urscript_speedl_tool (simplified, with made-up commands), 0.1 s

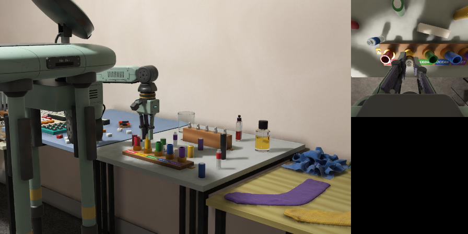R -109 423 1768, 0 100 0, 75 0 -67, 16. Base. Camera 512, 0 19 98, 100 0 0

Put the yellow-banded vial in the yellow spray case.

speedl(in_tool([-0.003, -0.003, 0.001, 0.00, 0.00, 0.00]), a=5)
rq_move(182)
set_base([0.000, 0.000, 0.00])
